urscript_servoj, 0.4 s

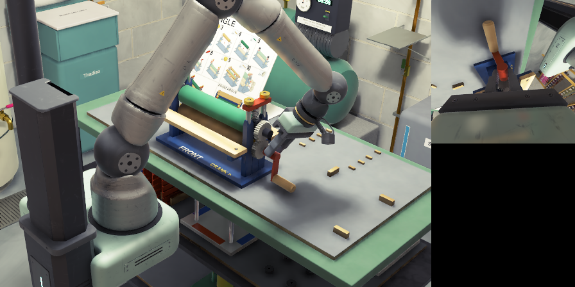R joints 20 28 -6 109 21 73 57, 422 -100 108, -27 46 -84, -95 0 31, 21. Torso joints 525. Base. Camera -645 -963 904, 62 61 -50, 71 -70 2
servoj([0.3438, 0.4938, -0.1091, 1.8948, 0.3721, 1.2683, 0.9937])
rq_move(207)
set_torso([0.525])
set_base([0.000, 0.000, 0.0000])

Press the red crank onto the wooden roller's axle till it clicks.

servoj([0.3082, 0.5014, -0.1115, 1.8839, 0.3522, 1.2869, 1.0551])
rq_move(254)
